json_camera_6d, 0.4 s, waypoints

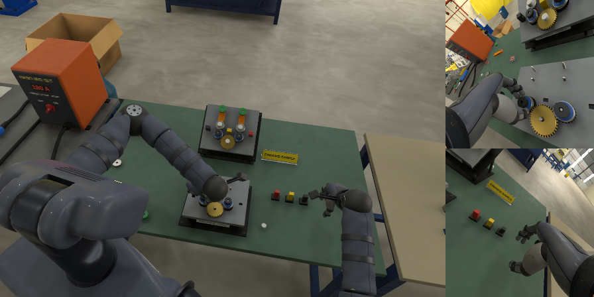R 345 192 931, -4 67 74, 21 -72 66, 48, tips 15 15 124, 24 78 126, 6 78 125, -10 40 65, -21 39 59. L -65 167 971, -4 67 74, 46 67 -58, 29, tips 15 -24 125, 24 -67 125, 6 -68 125, -10 -40 66, -21 -39 60. Base. Camera 938, 4 -67 -74
{"right": {"position": [0.345, 0.192, 0.931], "rotation": [-0.977, -0.182, 0.111, 0.209, -0.722, 0.660], "gripper": 0.048, "thumb": [0.015, 0.015, 0.124], "index": [0.024, 0.078, 0.126], "middle": [0.006, 0.078, 0.125], "ring": [-0.010, 0.040, 0.065], "little": [-0.021, 0.039, 0.059]}, "left": {"position": [-0.065, 0.167, 0.971], "rotation": [0.886, -0.316, 0.340, 0.462, 0.670, -0.581], "gripper": 0.029, "thumb": [0.015, -0.024, 0.125], "index": [0.024, -0.067, 0.125], "middle": [0.006, -0.068, 0.125], "ring": [-0.010, -0.040, 0.066], "little": [-0.021, -0.039, 0.060]}, "base": [0.000, 0.000, 0.000]}

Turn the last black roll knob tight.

{"right": {"position": [0.345, 0.193, 0.931], "rotation": [-0.977, -0.182, 0.111, 0.209, -0.722, 0.660], "gripper": 0.048, "thumb": [0.015, 0.015, 0.124], "index": [0.023, 0.079, 0.125], "middle": [0.006, 0.078, 0.125], "ring": [-0.010, 0.040, 0.065], "little": [-0.021, 0.039, 0.059]}, "left": {"position": [-0.065, 0.167, 0.971], "rotation": [0.886, -0.316, 0.340, 0.462, 0.671, -0.581], "gripper": 0.005, "thumb": [0.015, -0.029, 0.124], "index": [0.023, -0.058, 0.125], "middle": [0.006, -0.061, 0.125], "ring": [-0.010, -0.040, 0.065], "little": [-0.021, -0.039, 0.060]}, "base": [0.000, 0.000, 0.000]}
